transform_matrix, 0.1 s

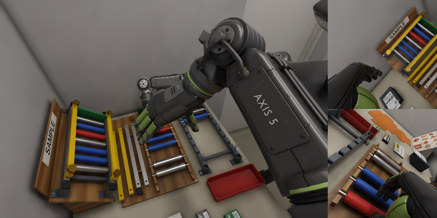R 521 -259 66, -3 8 -100, -26 96 9, 29, tips 15 25 124, 24 68 125, 6 69 125, -10 40 66, -22 39 59. L 457 90 459, 0 0 -100, -100 0 0, 96, tips 15 12 123, 21 -106 124, 4 -106 125, -13 -107 122, -28 -104 102. Base. Camera 456 355 782, 2 -72 -70, -100 3 -6
right matrix: -0.966 -0.256 -0.026 0.521 -0.257 0.963 0.083 -0.259 0.004 0.087 -0.996 0.066; gripper: 0.029; thumb: 0.015 0.025 0.124; index: 0.024 0.068 0.125; middle: 0.006 0.069 0.125; ring: -0.010 0.040 0.066; little: -0.022 0.039 0.059
left matrix: -0.001 -1.000 -0.004 0.457 -1.000 0.001 0.001 0.090 -0.001 0.004 -1.000 0.459; gripper: 0.096; thumb: 0.015 0.012 0.123; index: 0.021 -0.106 0.124; middle: 0.004 -0.106 0.125; ring: -0.013 -0.107 0.122; little: -0.028 -0.104 0.102
base: 0.000 0.000 0.000

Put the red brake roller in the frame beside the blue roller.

right matrix: -0.966 -0.257 -0.019 0.524 -0.257 0.963 0.083 -0.260 -0.003 0.085 -0.996 0.065; index: 0.024 0.069 0.125
left matrix: -0.001 -1.000 -0.003 0.456 -1.000 0.001 -0.001 0.090 0.001 0.003 -1.000 0.459
